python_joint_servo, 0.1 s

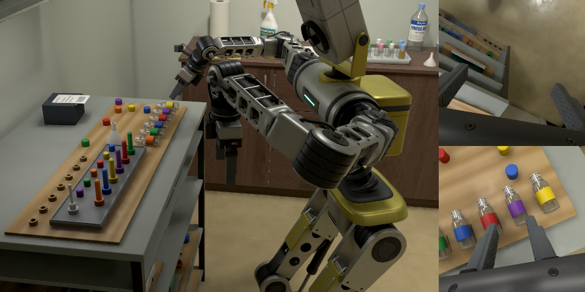R joints 105 100 -101 116 -115 72 49, 401 -519 974, 48 -28 -83, -50 -87 1, 37. L joints 110 49 -86 116 110 -101 69, 362 179 1061, 0 0 -100, 0 100 0, 110. Torso joints 381. Base. Camera 556 1155 1607, -16 -88 -45, -98 18 1
right.servo_j([1.833, 1.746, -1.754, 2.017, -2.016, 1.256, 0.849])
right.gripper.move(0.037)
left.servo_j([1.913, 0.864, -1.495, 2.032, 1.925, -1.767, 1.212])
left.gripper.move(0.110)
torso.move(0.381)
base.move(0.000, 0.000, 0.000)

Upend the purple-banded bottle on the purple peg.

right.servo_j([1.796, 1.780, -1.810, 1.984, -2.068, 1.032, 0.754])
right.gripper.move(0.039)
